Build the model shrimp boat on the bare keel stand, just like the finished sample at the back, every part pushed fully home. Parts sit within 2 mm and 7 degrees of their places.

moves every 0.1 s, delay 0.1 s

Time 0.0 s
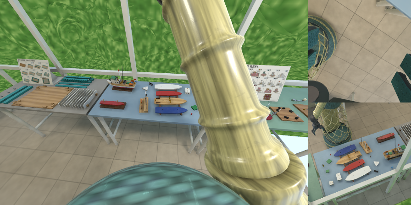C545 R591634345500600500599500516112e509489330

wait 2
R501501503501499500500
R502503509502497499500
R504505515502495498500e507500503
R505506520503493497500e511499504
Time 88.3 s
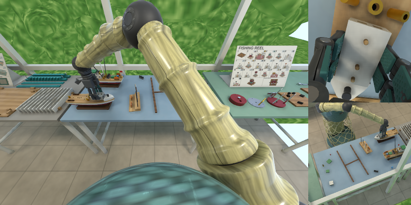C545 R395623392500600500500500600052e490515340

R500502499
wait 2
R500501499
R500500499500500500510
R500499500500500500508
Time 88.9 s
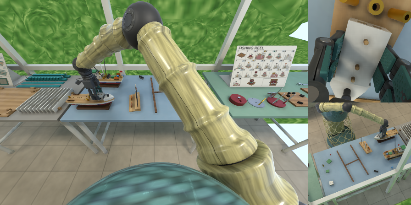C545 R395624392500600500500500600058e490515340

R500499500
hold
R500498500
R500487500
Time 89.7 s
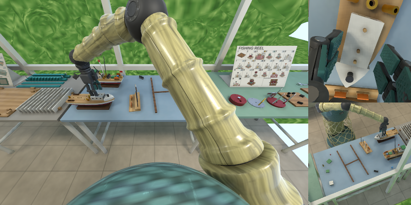C545 R398609392500600500504500600060e495507338

R539472505500506500500
R547479506500506500500
R551485506499507500470
R551490506499508500500e540480499
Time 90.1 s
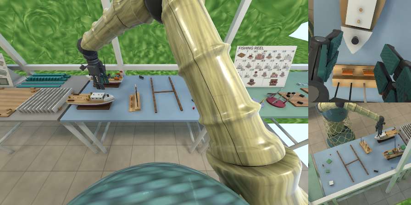C545 R417600395499600500513500599059e511495336

R552493507500508499500e539482499
R552495507500507499500
R551495506500508500500
R552497506499508499500
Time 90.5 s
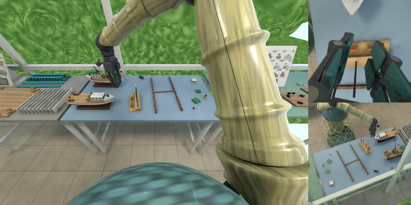C545 R440597397499600500525500597030e528487334

R552497506499508499500
R552499506500509499500
R552499506500509499500e534490494
R552499506500509500500
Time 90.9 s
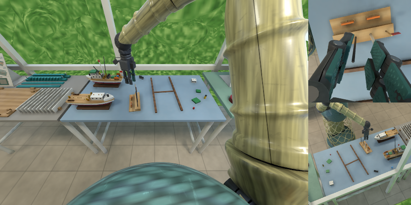C545 R464597400500600500538500593030e544481331

R552500507500509500500
R552500507499509499500
R551500506500509499500
R551501506500509499500
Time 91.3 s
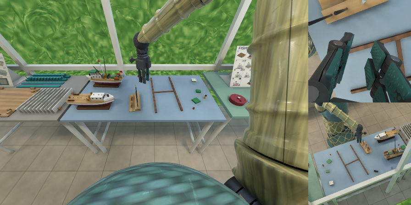C545 R484597403499600500549500587030e555479329

R552501506500509499500e531497493
R552502506500510499500
R551502506500510500500
R551502506500509500500
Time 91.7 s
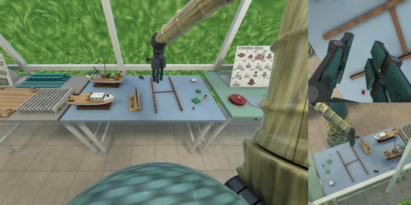C545 R510598405499600500563500578030e572477324

R552503506500509499500
R552504507500509499500e526502493
R551504507500509499500e527504493
R551504506500509499500e525504493
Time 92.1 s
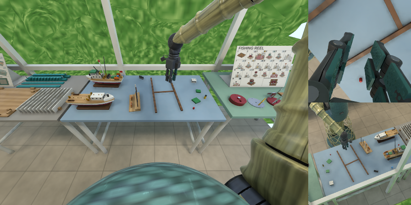C545 R533599408499600500573500568030e585477320

R551504506500509499500e524503494
R551505506500509500500e523504494
R551507506500509500500e522505495
R551508506500509499500e521507496
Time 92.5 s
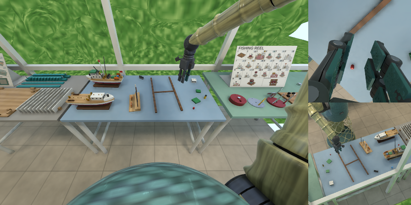C545 R556602411499600500582501557030e596480317

R551508506500508499500
R550510506500508499500
R550511506500508499500
R549514506500508499500
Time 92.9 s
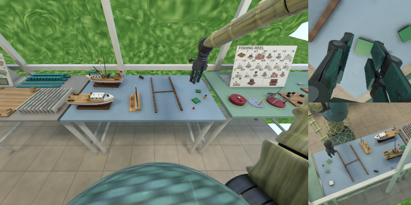C545 R579606414499600500588501547030e605484316

R548518505500508499500e521514502
R545523506500507500500
R542529505500507500500
R534536504500507499500
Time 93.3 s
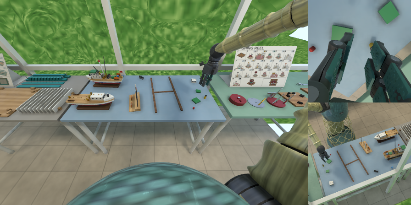C545 R599617416499600499593501536030e614491318

R524541503501506499500
R514540502501506499500
R506534501501505499500
R501520500e501509508
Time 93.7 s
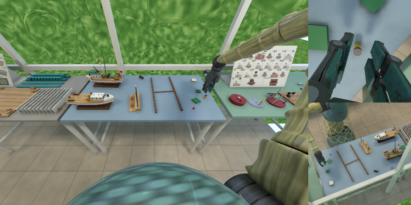C545 R607632417499600500596501528030e616498323

Re503504501
hold
R499498499500500500500
R498501500
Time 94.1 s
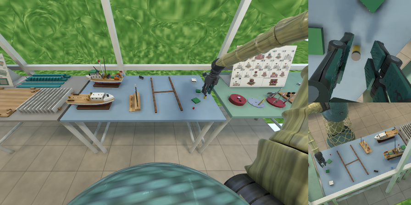C545 R607635417500600500596500527030e616500326

R498510499
R499518498
R499519499
R499516500
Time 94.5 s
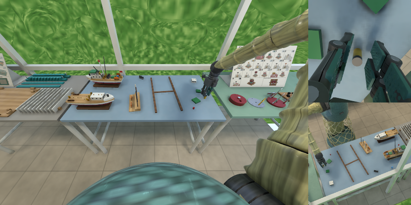C545 R607641417500600500596500527030e616502327

R499508500500500500500
hold
hold
R500499499500500500470
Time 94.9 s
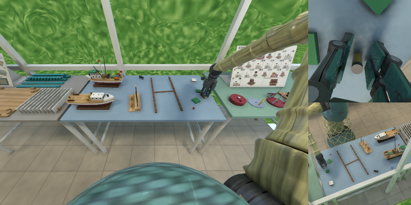C545 R607644417500600500596500527030e616504330

hold
hold
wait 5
R498499500
hold
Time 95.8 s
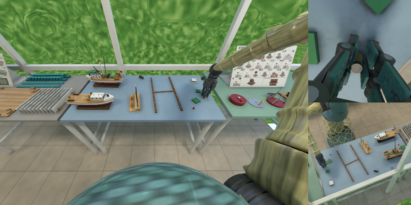C545 R607644417500600500596500527015e616504329

hold
hold
R499484499500496500500
R498467499500493500500
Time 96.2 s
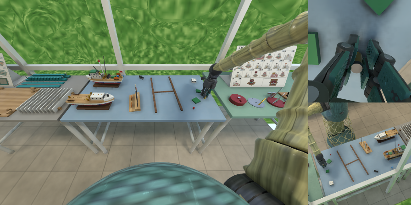C545 R606644417500600500596500527015e616504330

R494455498500490500500
R489451498500488500500e504481479
R482451498499486500500e501481480
R475455497499485500500e497482483
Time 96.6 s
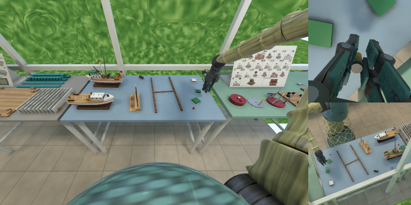C545 R603624416500600500590500543015e617494319

R467460496499485500500e493483487
R460465495500485500500e491485490
R456471494500484500500e489487493
R453477493499484500500e488489497
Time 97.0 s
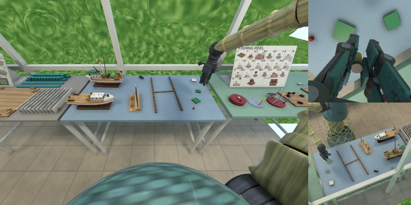C545 R588607414500600500577500563015e613487314

R451481494500484500500e487491500
R450484493500483500500
R449486492499482501500
R449487493499482501500
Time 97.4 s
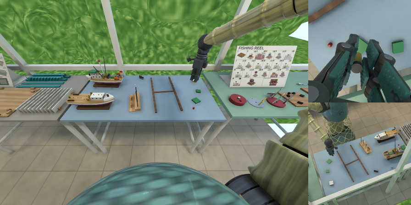C545 R566599411501600500558499581015e606483315

R449490493500482501500e486497507
R449492493500482501500e485498508
R449493493500482501500e483499509
R449494493500482500500e483500510
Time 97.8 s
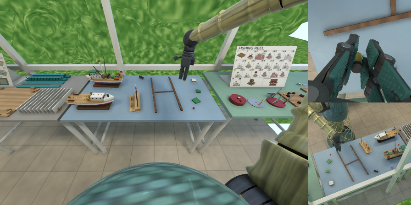C545 R544595408501600500533500594015e598481318

R450494493500482500500
R451495493500482501500
R451496493500482501500
R451496493500482501500
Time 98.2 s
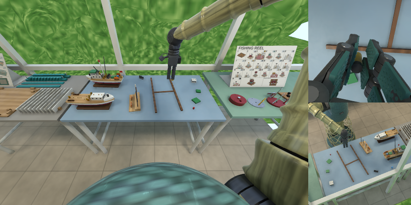C545 R524592406501600500509500600015e591481322

R450497493500482501500
R451497493500482500500e478505514
R451497493500482500500
R451498494500482501500
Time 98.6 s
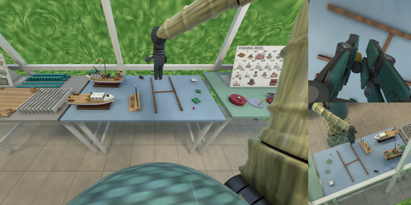C545 R499591402501600500478500597015e578483329

R450499493500482501500
R450499493500482501500
R450499493500482501500
R450499493500482501500e472510514
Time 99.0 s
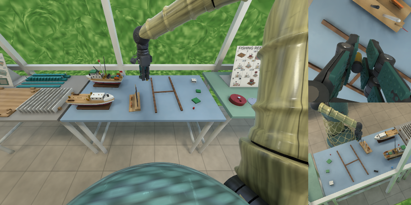C545 R477590399501600500452500587015e564485335

R450500493500482500500e470512514
R449501493500482500500e467512512
R448501492500482501500e465512511
R448501492500483501500e465513510
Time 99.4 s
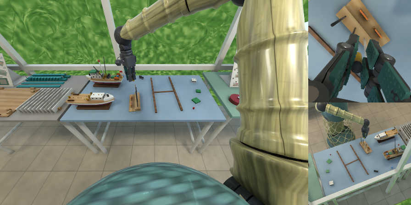C545 R455590396501600500429501570015e550491340

R448502493501483501500e463514510
R448503493501483501500e462516509
R448503493500483501500e461516507
R448505492500483500500e460518506
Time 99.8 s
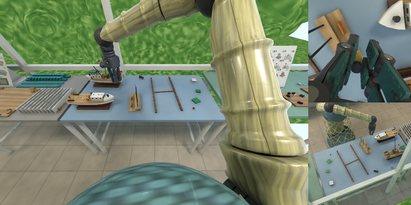C545 R431591393500600500413501549015e532498344

R448506493501484500500e459520505
R448508493501485501500
R449511493500485501500
R451515493500486501500
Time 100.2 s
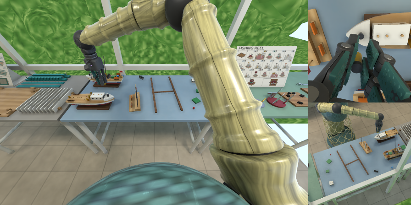C545 R411593391501600500404501529015e518505346

R454522493501486501500
R461529494501487500500
R475532496501490500500
R488530499501492501500e490521507
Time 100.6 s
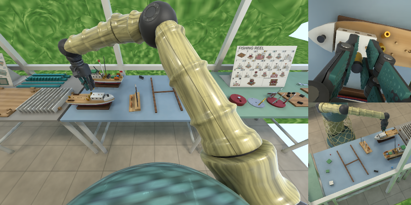C545 R389605387501600499400501506015e497519346

R497518500e499512506
R501506501500499501500
hold
hold
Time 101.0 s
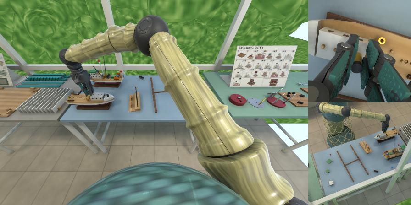C545 R387611387500600500400500500015e497522348

R500500500
hold
R500501500
R501502502
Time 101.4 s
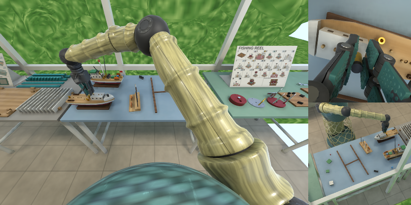C545 R387611388500600500400500500015e497522348

R501504503
R501504503
R501504502500500499500
R501505501
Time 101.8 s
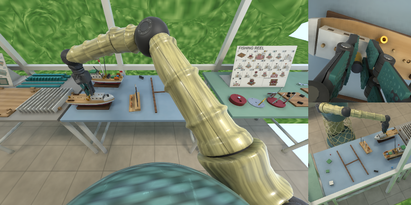C545 R388613389500600500400500500015e496524348

R500506500
R500507499
R500506499
hold
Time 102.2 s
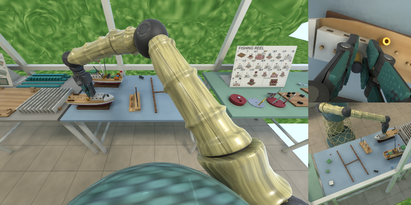C545 R388615389501600500400501500015e496525349

R500503500
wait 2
R500501500
R500500500499500500510
R500500500499500500509
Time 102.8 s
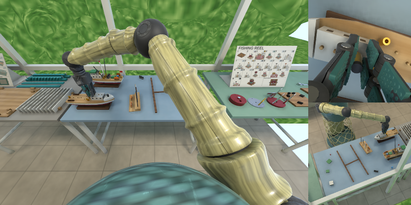C545 R388615389501600500400501500015e496525349

R500500500500500500500
hold
R500496499
R500484499
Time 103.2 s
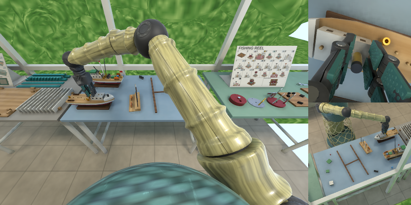C545 R388615389501600500400501500024e496525349

R503472501
R517472507500503500500
R533479514500505500500e531484506
R544488519500507500500
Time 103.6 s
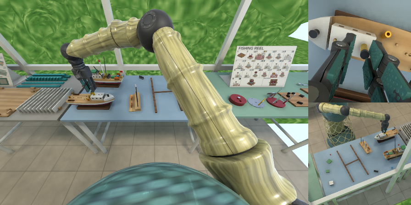C545 R395604392501600500400500504024e504518349

R549493521500508500500
R550495521499509500500
R549496521499510500536
R550497522500510499500e539492506
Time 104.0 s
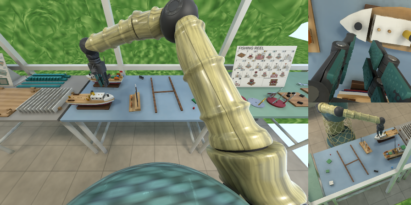C545 R417602401500600500402500518029e522511351

R550498521500510499500
R550498521500510500500
R549498521500510500500
R550498521500511499500
